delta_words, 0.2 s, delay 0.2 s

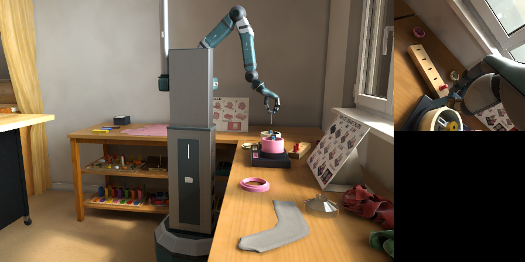R 435 227 1780, 2 99 -12, 98 -5 -22, 7, tips 15 33 125, 23 54 125, 5 57 125. Base. Camera 1224, 0 19 98, 100 1 0

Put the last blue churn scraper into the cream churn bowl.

R left 2 near 7 cw 1 close 7t504516495i497487495m499497498 B500500500
